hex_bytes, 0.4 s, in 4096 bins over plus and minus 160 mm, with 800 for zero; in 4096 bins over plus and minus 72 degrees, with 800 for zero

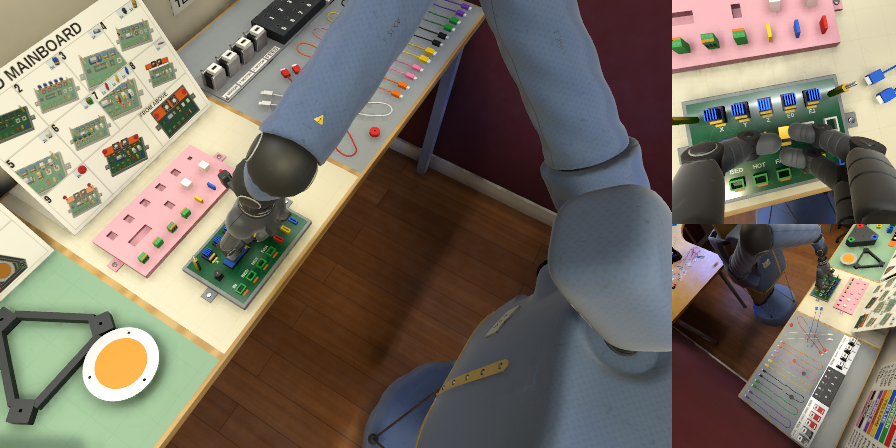R -136 846 489, -16 96 23, 73 -4 68, 2, tips 0 -15 159, 15 14 161, -15 6 157. Base. Camera 1618, 2 85 52, 100 -3 0

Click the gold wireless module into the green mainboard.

7E480283C800800800FFF8008317DF8007D27DB8007D97F3800800800
